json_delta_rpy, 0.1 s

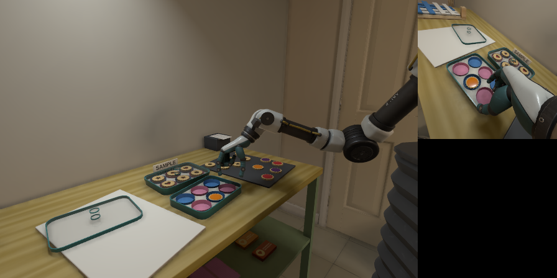R 532 -315 82, 2 35 -94, 100 -5 0, 40, tips 15 9 125, 15 84 126, 6 44 74, -10 40 66, -21 39 60. Base. Camera 479 440 411, 16 -95 -26, -99 -16 -3

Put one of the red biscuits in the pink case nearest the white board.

{"arm": {"position": {"x": -17.3, "y": -15.3, "z": 0.2}, "rotation": {"roll": -2.7, "pitch": 0.1, "yaw": -1.7}}}
